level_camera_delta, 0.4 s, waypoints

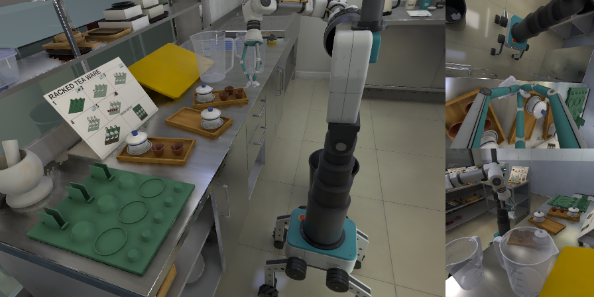R 96 473 1162, -7 87 -49, -62 -42 -67, 1, tips 0 -5 201, 6 5 201, -6 5 201. Base. Camera 1475, -5 59 81, 100 9 0

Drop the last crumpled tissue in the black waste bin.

R638564576492526488512t500517493i482488491m517488491 B500500500
